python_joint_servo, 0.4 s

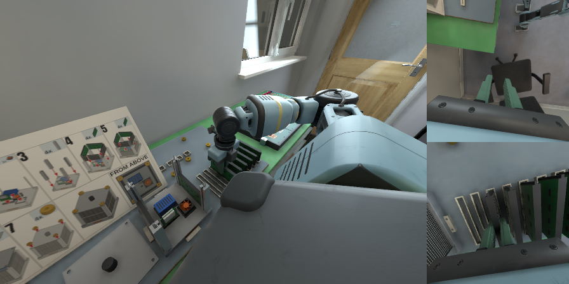R joints -42 93 66 132 86 -85 -125, 356 -392 859, 0 0 -100, -18 -98 0, 11. L joints 149 79 -83 122 116 -116 126, 346 381 1083, 0 0 -100, -97 25 0, 26. Torso joints 364. Base. Head -55 38. Camera 178 -71 1278, 45 -65 -62, -82 -57 0
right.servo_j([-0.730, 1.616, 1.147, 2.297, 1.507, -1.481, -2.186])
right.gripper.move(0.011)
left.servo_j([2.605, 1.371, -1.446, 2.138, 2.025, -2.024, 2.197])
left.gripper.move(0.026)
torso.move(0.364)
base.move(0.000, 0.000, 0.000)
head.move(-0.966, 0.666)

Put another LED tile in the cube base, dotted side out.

right.servo_j([-0.698, 1.616, 1.166, 2.299, 1.542, -1.519, -2.186])
right.gripper.move(0.000)
left.servo_j([2.605, 1.372, -1.446, 2.138, 2.025, -2.024, 2.196])
